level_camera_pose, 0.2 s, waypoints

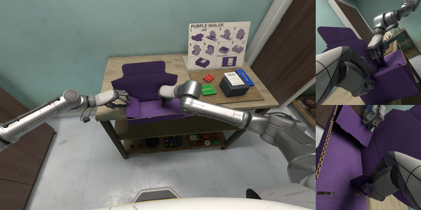R 36 615 509, -3 94 35, -93 -15 34, 0, tips 18 45 132, 18 57 135, 7 49 68, -11 47 60. L -174 578 446, 54 81 23, -73 59 -35, 10, tips 18 -45 131, 26 -67 136, 7 -75 134, -11 -77 131. Base. Head -5 52. Camera 1476, 0 79 61, 100 0 0
R509654377497594535407485534000t500500500i500500500m500500500r500500500 L456645362554581523427559465010t500500500i500500500m500500500r500500500 B500500500 E500500

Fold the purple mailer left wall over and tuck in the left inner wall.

R509656377497594534407485534000t508529484i506472486r500501500 L458645360545585526430552451009t501497499i498497500
